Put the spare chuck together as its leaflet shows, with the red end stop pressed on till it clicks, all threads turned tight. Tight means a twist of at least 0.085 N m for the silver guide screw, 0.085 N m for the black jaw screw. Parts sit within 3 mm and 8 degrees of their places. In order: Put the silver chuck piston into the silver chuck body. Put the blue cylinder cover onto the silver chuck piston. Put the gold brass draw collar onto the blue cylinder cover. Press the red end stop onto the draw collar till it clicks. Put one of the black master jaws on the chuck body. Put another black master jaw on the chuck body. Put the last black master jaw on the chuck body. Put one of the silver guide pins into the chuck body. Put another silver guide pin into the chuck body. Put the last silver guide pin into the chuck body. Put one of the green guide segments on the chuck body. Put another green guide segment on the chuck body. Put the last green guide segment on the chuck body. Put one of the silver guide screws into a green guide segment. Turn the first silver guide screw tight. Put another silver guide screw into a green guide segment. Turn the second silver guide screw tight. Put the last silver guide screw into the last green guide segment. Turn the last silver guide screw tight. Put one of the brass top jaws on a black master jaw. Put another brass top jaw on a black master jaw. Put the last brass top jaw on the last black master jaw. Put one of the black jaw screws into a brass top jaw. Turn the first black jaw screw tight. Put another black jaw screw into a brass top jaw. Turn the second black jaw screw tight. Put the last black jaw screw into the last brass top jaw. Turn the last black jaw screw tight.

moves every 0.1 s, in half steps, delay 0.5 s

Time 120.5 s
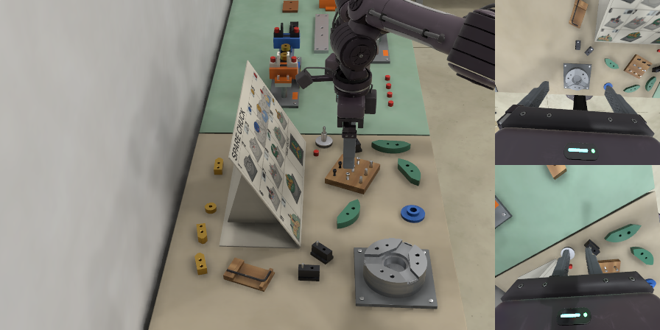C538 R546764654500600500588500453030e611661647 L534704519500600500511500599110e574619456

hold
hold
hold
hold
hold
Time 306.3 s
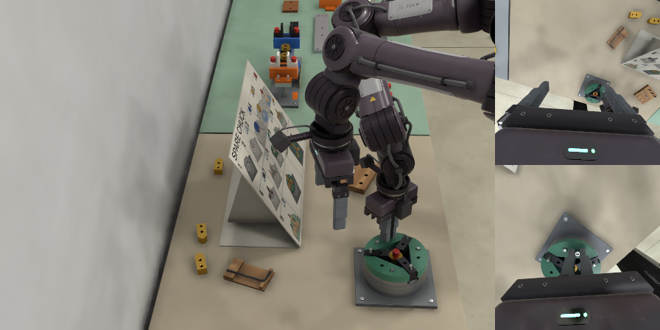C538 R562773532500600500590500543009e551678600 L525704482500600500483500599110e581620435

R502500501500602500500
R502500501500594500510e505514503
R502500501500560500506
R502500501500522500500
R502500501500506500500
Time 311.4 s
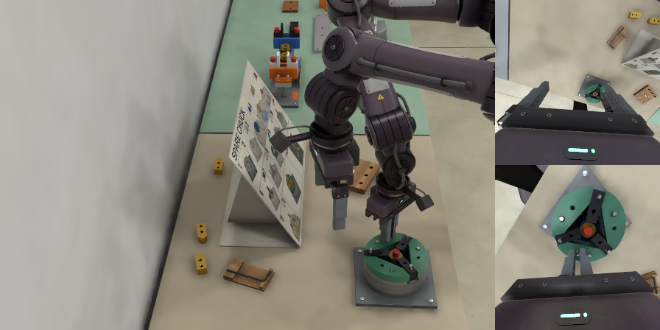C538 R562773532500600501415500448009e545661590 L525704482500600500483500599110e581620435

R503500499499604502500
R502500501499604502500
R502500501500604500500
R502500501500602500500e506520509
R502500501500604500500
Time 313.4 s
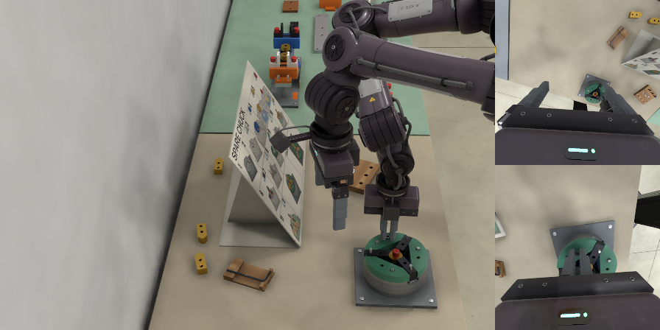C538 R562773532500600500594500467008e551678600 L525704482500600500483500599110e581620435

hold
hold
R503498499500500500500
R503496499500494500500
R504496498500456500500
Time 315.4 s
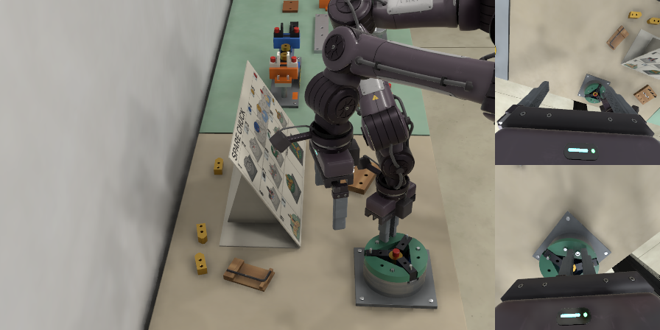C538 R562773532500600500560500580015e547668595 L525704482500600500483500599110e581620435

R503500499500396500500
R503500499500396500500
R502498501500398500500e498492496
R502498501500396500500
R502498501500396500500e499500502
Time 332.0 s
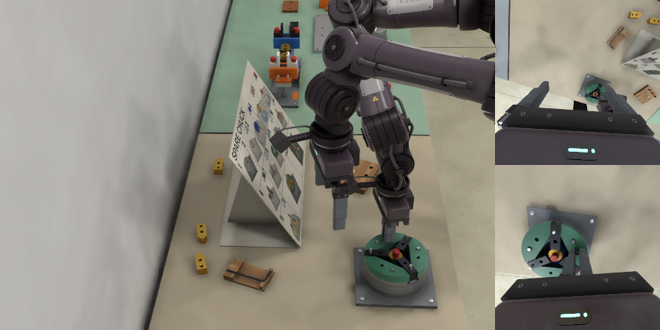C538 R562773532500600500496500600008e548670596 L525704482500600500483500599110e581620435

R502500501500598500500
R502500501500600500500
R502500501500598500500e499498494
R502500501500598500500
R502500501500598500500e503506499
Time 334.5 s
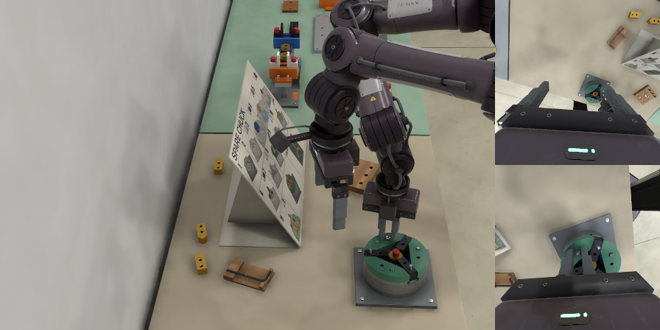C538 R562773532500600500599500486015e549674598 L525704482500600500483500599110e581620435

R503498499500402500500
R503500499500402500500
R503500499500402500500e493472481
R502498501500404500500
R502498501500402500500
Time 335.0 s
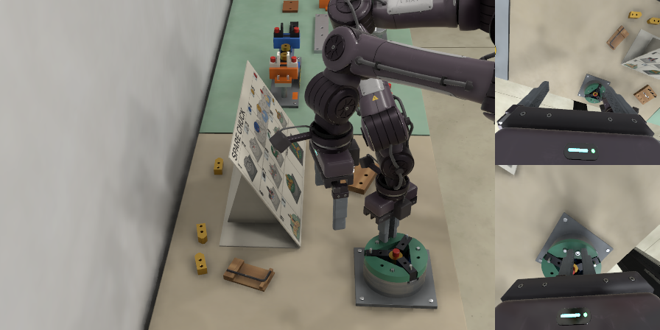C538 R562773532500600500569500572015e547667595 L525704482500600500483500599110e581620435

R502498501500402500500
R503498499500402500500e498486489
R503498499500402500500e498496496
R502500501500402500500
R502500501500402500500e500500500
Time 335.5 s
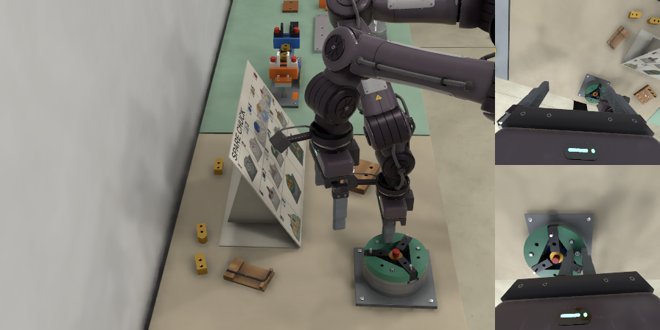C538 R562773532500600500481500598015e545660590 L525704482500600500483500599110e581620435

R503498499500410500500
R503500499500444500500
R502502501
R502504501500498500500
R503502499500500500485
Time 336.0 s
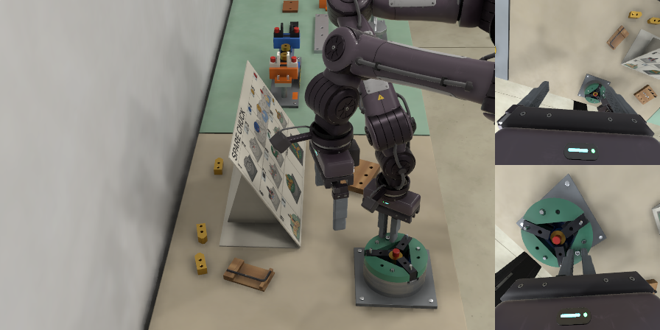C538 R562773532500600501409500542015e545658588 L525704482500600500483500599110e582620435

R503500499500498500500
R502498501500496500500
hold
hold
hold
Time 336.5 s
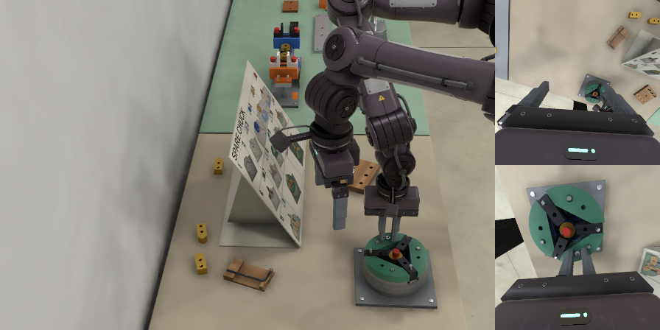C538 R562773532500600501400500509015e545658587 L525704482500600500483500599110e582620435

hold
hold
R503500499499544502500
R503500499499588502500
R503500499500600500500
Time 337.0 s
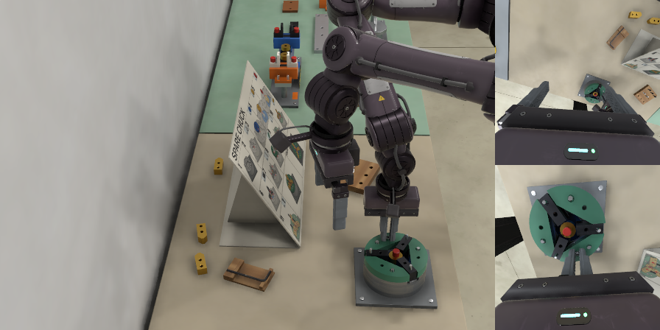C538 R562773532500600501400500507008e545657587 L525704482500600500483500599110e582620435

R503500499500602500500
R503498499500602500500e505524518
R502498501499602502500
R502498501499602502500
R502498501500600500500
R502498501500600500500e505520510
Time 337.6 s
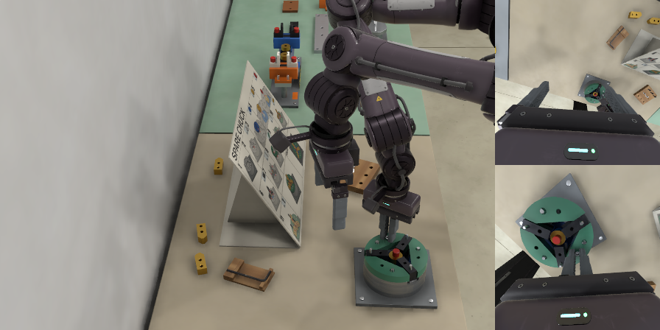C538 R562773532500600501430500571008e546664591 L525704482500600500483500599110e582620435

R502498501500602500500
R502498501500602500500
R502498501500602500500
R502498501500602500500e507518507
R503498499500604500500
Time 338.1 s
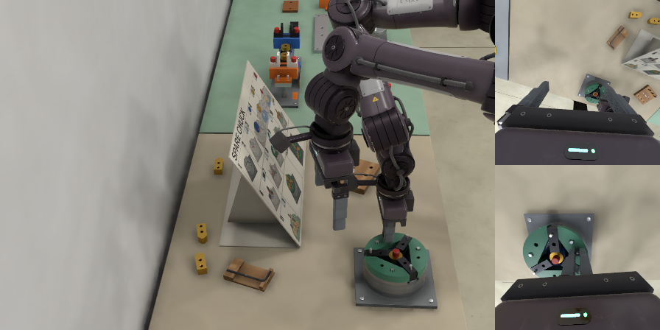C538 R562773532500600500520500598008e548670596 L525704482500600500483500599110e581620435

R503498499500602500500
R503498499500598500500
R503500499500574500500e503510502
R501500498500546500500
R501500498500522500500
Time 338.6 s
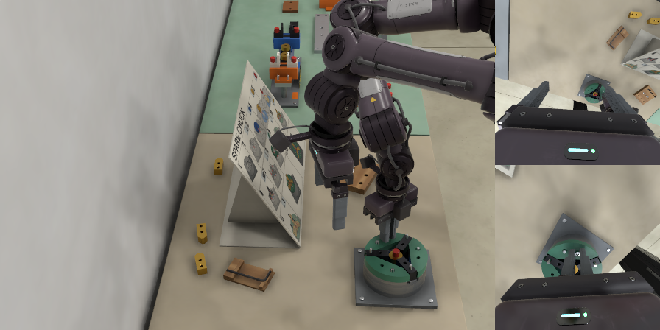C538 R562773532500600500593500538009e550676599 L525704482500600500483500599110e581620435

hold
hold
R502500501500534500500e494486494
R500500500500564500500
R501500498500558500500
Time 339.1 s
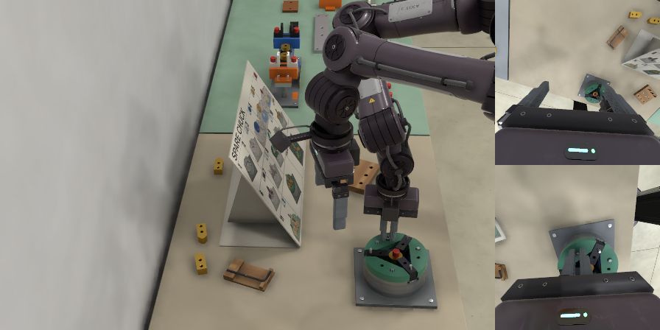C538 R562773532500600500598500481008e551679600 L525704482500600500483500599110e581620435

R500500500500542500500
R502500501500524500500
hold
hold
R502500501500500500510
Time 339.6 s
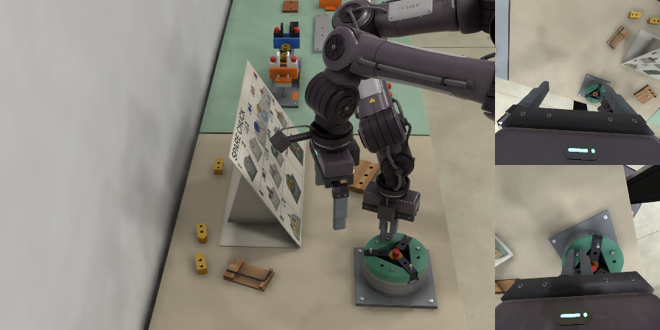C538 R562773532500600500586500449009e551679600 L525704482500600500483500599110e581620435

R502500501500500500506
hold
hold
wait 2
R503496499e496492495
R503492499e494486494
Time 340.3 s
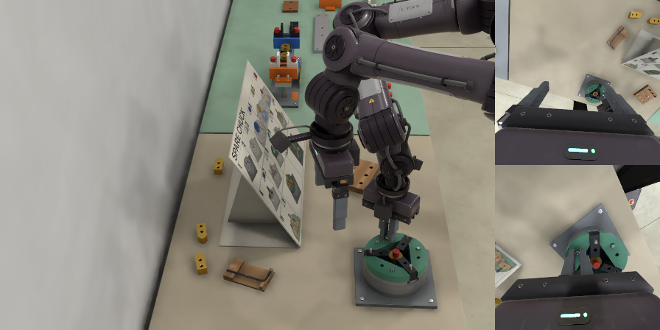C538 R562773532500600500580500440009e551680600 L525704482500600500483500599110e581620435

R503486499e493480496
R502476504500498500500e492470497
R502468508500494500500e494468506
R498470525500484500500
R496478547500472500509
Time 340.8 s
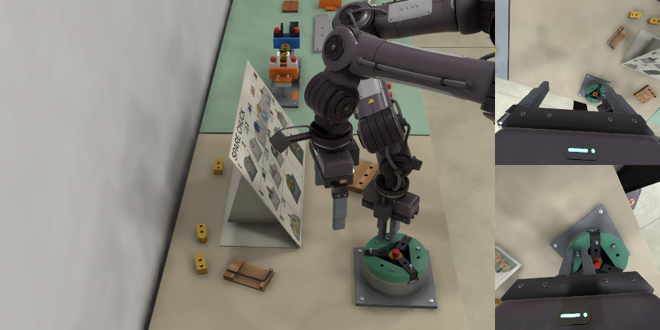C538 R562773532500600500580500440015e551678600 L525704482500600500483500599110e581620435

R491492573500458500500
R490504591500446500500
R488510601500440500500
R487512603500438500500e560476588
R487512603500438500500e566474582
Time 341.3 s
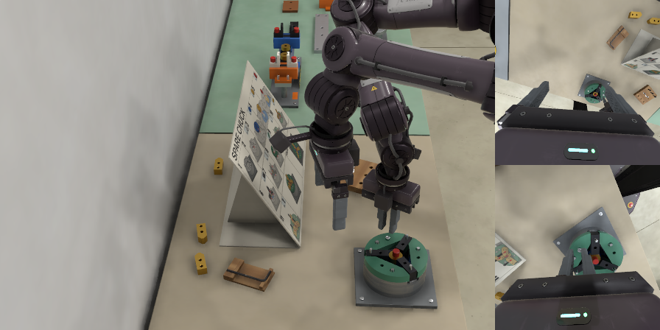C538 R561767536500600500585500448015e551671606 L525704482500600500483500599110e581620435

R487510603502436501500e571480574
R488512604502436501500e575484565
R488512604500436500500
R487512603500436500500
R488512601501438503500
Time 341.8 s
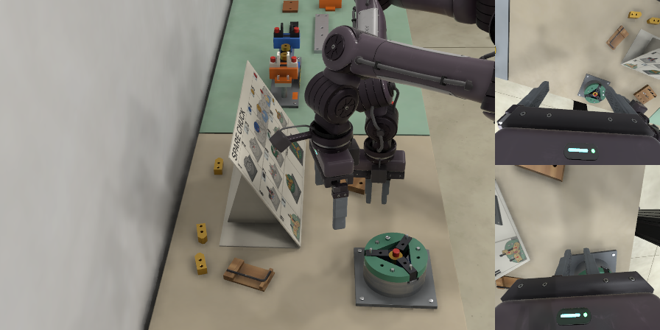C538 R558768563500600500600500499024e568664630 L525704482500600500483500599110e581620435

R488516597502440501500
R489518588500444500500
R493520567500458500500
R495522544502472501500
R498518522502484501500
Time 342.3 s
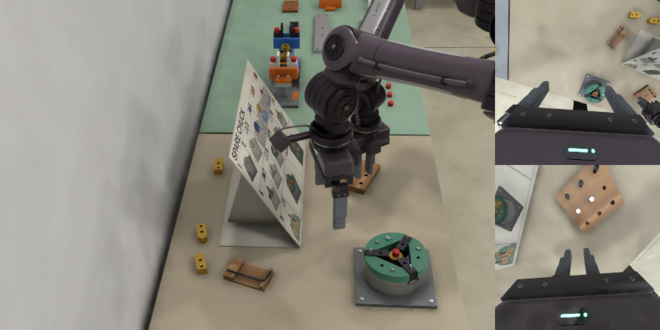C538 R555772592500600500583500556024e591661646 L525704482500600500483500599110e581620435

R500514507
R502508501500498500500
R504500498
hold
hold
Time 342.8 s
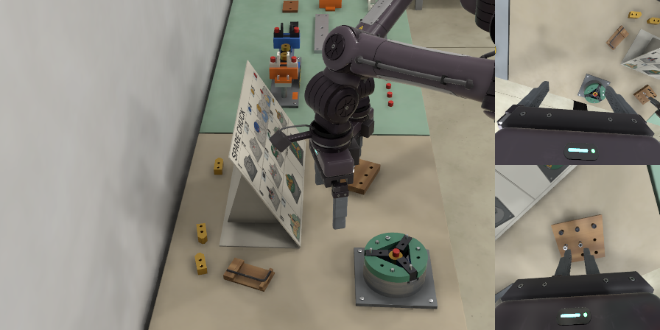C538 R552778612500600500554500584024e597661648 L525704482500600500483500599110e581620435

hold
hold
hold
R502498497
hold
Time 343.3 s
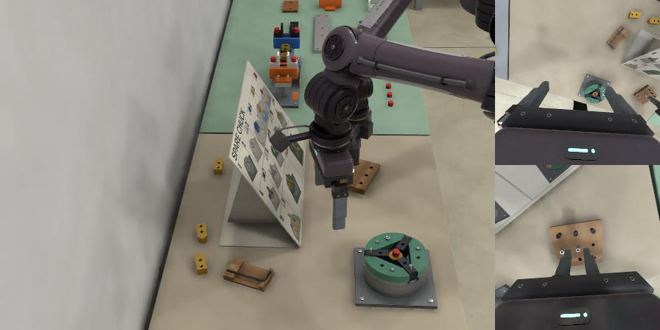C538 R552780612500600500553500585024e597662648 L525704482500600500483500599110e581620435

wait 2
R503502499
R504510498
R506518499
R506522499
R506518499
R501512498
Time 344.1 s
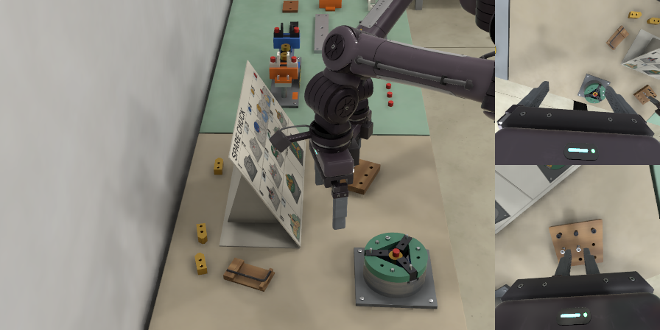C538 R552780612500600500553500585024e597662648 L525704482500600500483500599110e581620435

hold
R503500499
R503498499500500500477
hold
hold
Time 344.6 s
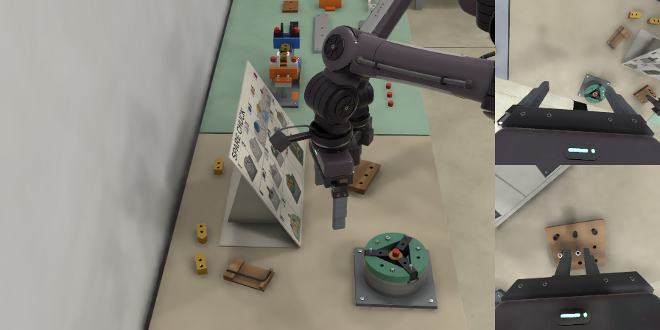C538 R553785612500600500553500585024e593663647 L525704482500600500483500599110e581620435

hold
hold
hold
hold
hold
R504492498
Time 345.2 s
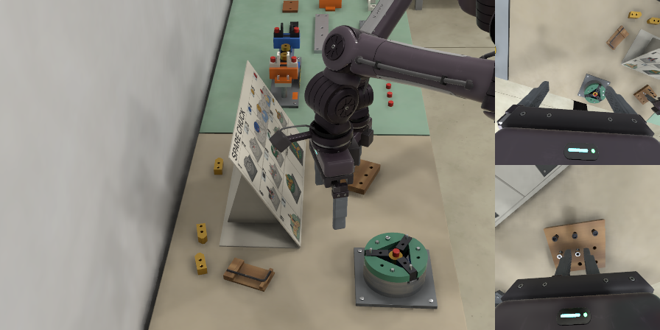C538 R553786612501600500553500585010e593663646 L525704482500600500483500599110e581620435

R504484498
R501472498
R502464497
R503458488502494501500
R504456474502484501500
R505460451500470500500
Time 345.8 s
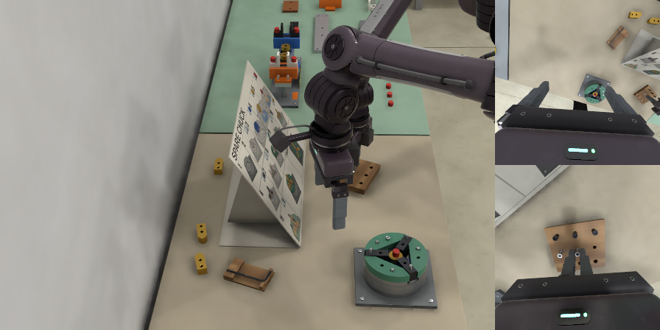C538 R553784612500600500553500585008e594663647 L525704482500600500483500599110e581620435

R506468431500460500500
R507474414500450500500
R508478403500442500500
R508480398501440498500
R510480399500440500500
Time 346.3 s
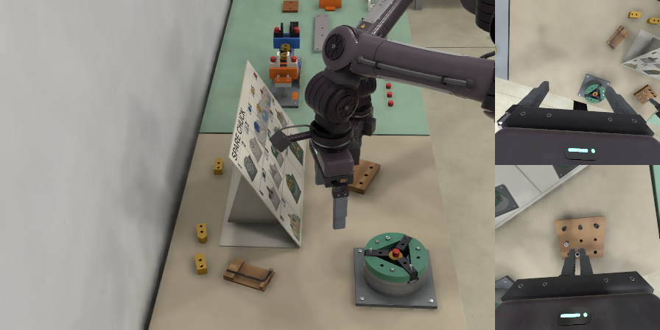C538 R553774608500600500545500589008e598661648 L525704482500600500483500599110e581620435

R510480399498440499500
R510480399500440500500
R508478398500440500500e415496422
R508478398500440500500
R508480398500438500500
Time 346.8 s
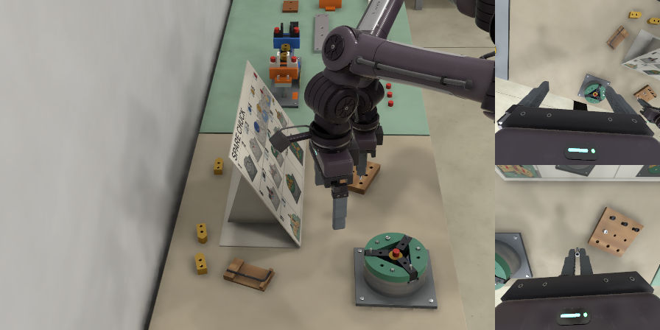C538 R554767580500600500488500599008e579663640 L525704482500600500483500599110e581620435

R510482399500440500500
R508484398500440500500
R508488398498440499500
R509490401500440500500e465492395
R508494403499442502500e475492394
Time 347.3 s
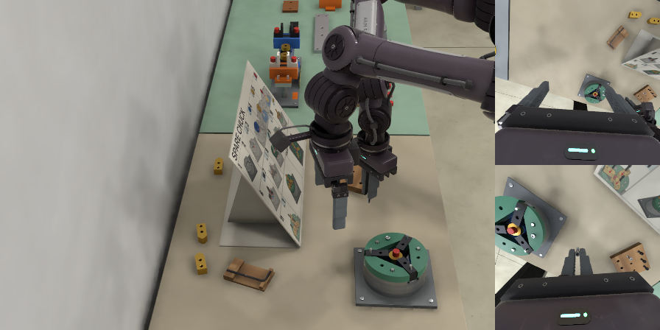C538 R555762552500600500434500575008e557662618 L525704482500600500483500599110e581620435

R507504414499450502500
R508514432498460499500
R505520456498472499500
R502524478499484502500
R503522492499494502500
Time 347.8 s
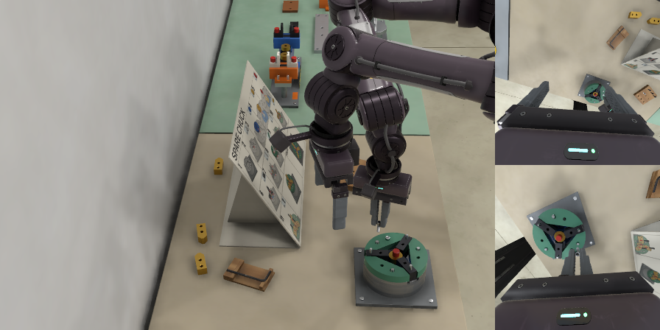C538 R556759524500600501404500526008e545661589 L525704482500600500483500599110e581620435

R503516499
hold
R502500501
hold
hold
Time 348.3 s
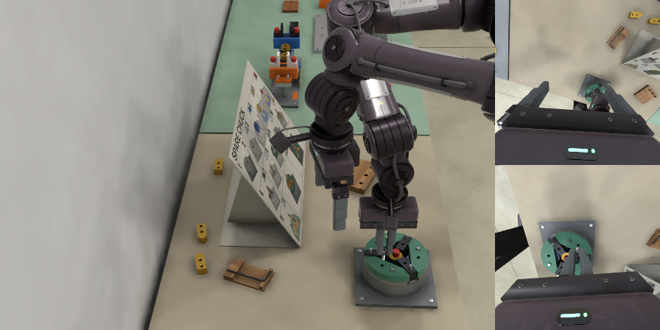C538 R557765512500600500400500503008e544664577 L525704482500600500483500599110e581620435

hold
hold
R502500504
hold
hold
R502498501
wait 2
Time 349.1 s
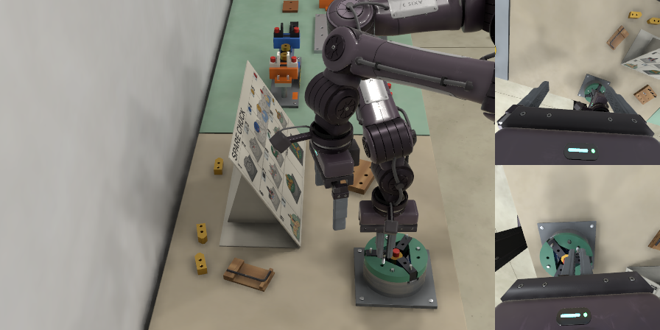C538 R557766512500600500400500503008e544665577 L525704482500600500483500599110e581620435

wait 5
R500502500
R499506502501500498500
R499508502
R502508501
R502508501
R502510501
R503510502
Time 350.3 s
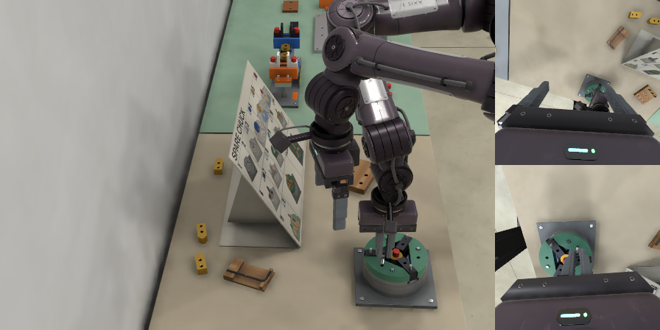C538 R556767513500600500400500504008e544665577 L525704482500600500483500599110e581620435

R503510502
R502508501
R503508499
R503510499
R502510501
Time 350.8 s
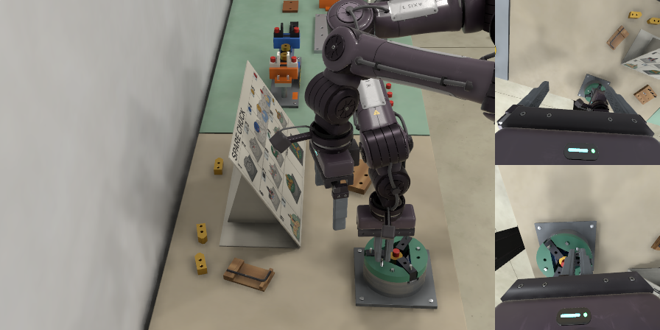C538 R556770513501600501400501503008e545667577 L525704482500600500483500599110e581620435

hold
hold
hold
R500500500502542501500
R500500500502586501500
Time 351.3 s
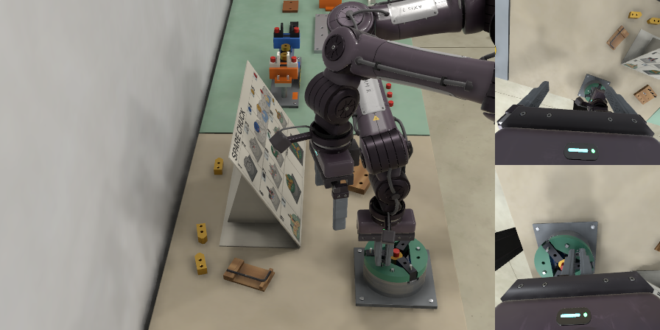C538 R557773513501600501400501503008e545669576 L525704482500600500483500599110e581620435

R502500501499600502500
R502500501499602502500
R502500501499600502500
R502500501500600500500e502508501
R502500501500600500500e498496499
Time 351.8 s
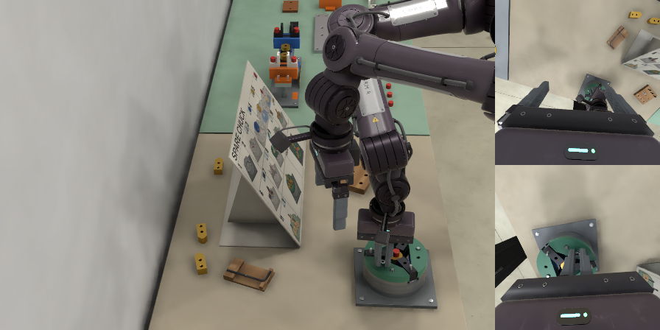C538 R556773513501600501406500535008e545671577 L525704482500600500483500599110e581620435

R502500501500600500500e501504498
R502500501500600500500e500500496
R502500501500600500500
R503500499502600501500e500502496
R503500499502600501500e499500497
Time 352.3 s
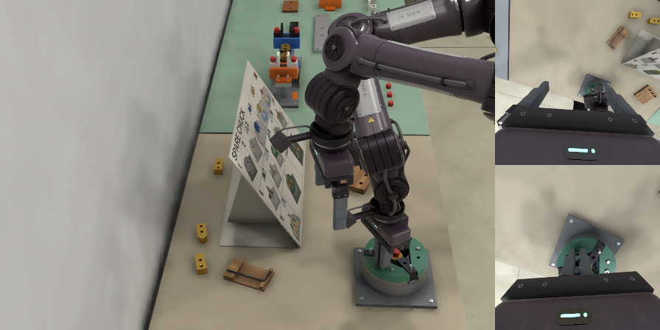C538 R556773513501600500467500594008e546676580 L525704482500600500483500599110e581620435

R503500499500600500500e499500497
R503500499500600500500e500502500
R503500499500600500500e499498497
R503500499500600500500e499498497
R503500499500600500500e502506501
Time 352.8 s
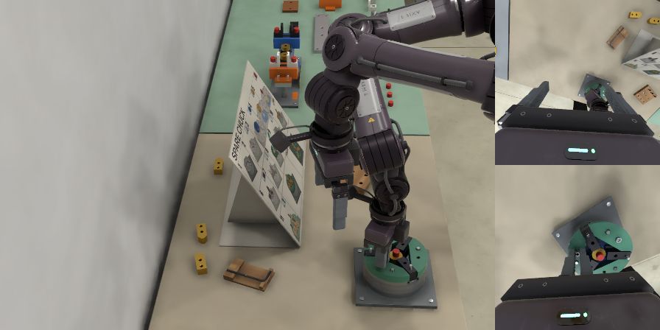C538 R556773513500600500567500575008e547677580 L525704482500600500483500599110e581620435

R503500499500600500500e500500500
R502500501500600500500e500500500
R502500501500600500500e499498497
R502500501500600500500
R502500501500594500510e504514505
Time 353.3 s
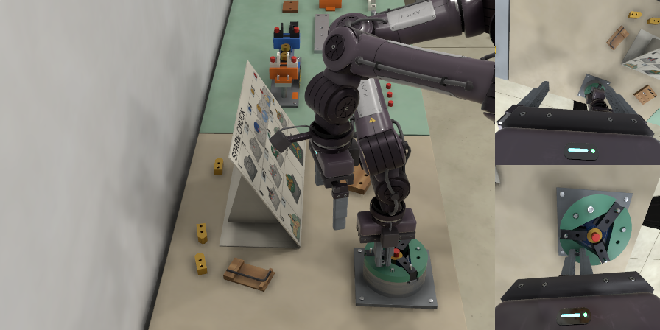C538 R557773513500600500599500487008e547677580 L525704482500600500483500599110e581620435

R502500501500560500507
R502500501500522500500
hold
R502500501500492500500
R502500501500454500500
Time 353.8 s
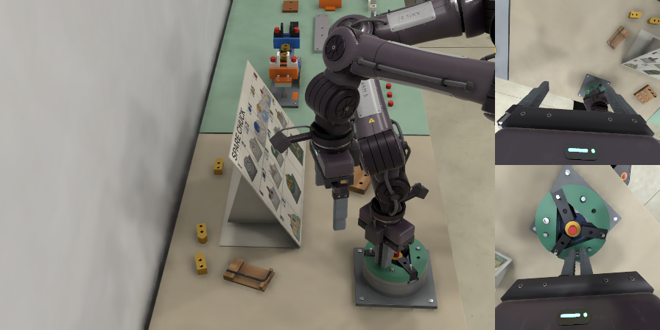C538 R557773513500600500555500416008e547677580 L525704482500600500483500599110e581620435

R502498501500414500500
R503498499499398502500
R503498499500396500500e493470486
R502498501500394500500
R502498501500394500500
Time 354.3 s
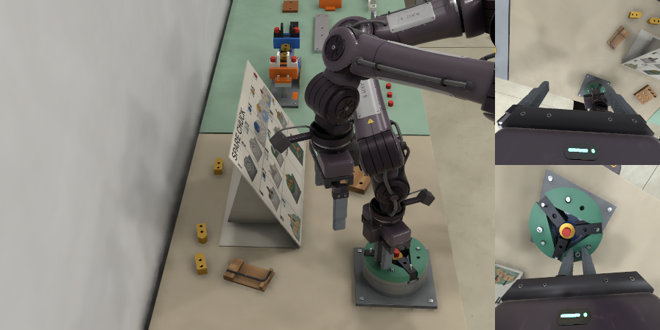C538 R557773513500600500552500415015e547678580 L525704482500600500483500599110e581620435

R502498501500396500500e496468481
R503498499500394500500
R502498501500394500500
R503500502500396500500e497466482
R502498501500396500500
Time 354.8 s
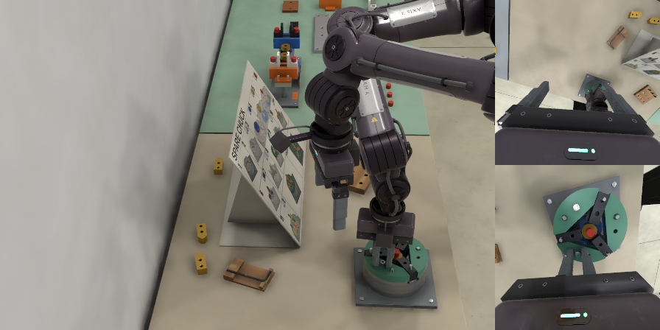C538 R556773513500600500600500498015e545670577 L525704482500600500483500599110e581620435

R502498501500394500500
R502498501500394500500
R502498501498394499500
R502498501498396499500e502486489
R502498501500396500500e499500502
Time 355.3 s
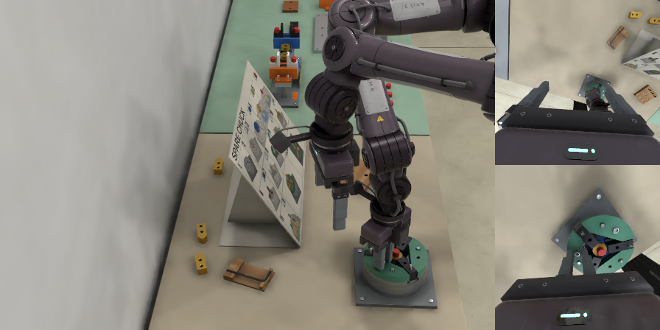C538 R556773513500600501554500584015e544661572 L525704482500600500483500599110e581620435

R503498502500394500500e500504500
R502500501499396502500e500500500
R503500499500394500500e499500502
R502496501500394500500e500494496
R502498501500394500500e500502500
